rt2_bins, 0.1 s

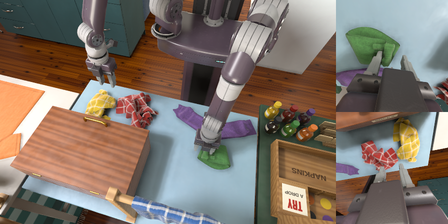R 343 -358 1024, 0 0 -100, -1 -100 0, 39. L 441 84 842, 1 0 -100, 3 -100 0, 55. Base. Camera 816 18 1657, -53 -13 -84, -26 96 1

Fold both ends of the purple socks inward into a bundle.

0 128 128 128 128 128 128 148 128 126 128 128 128 128 105 128 128 128
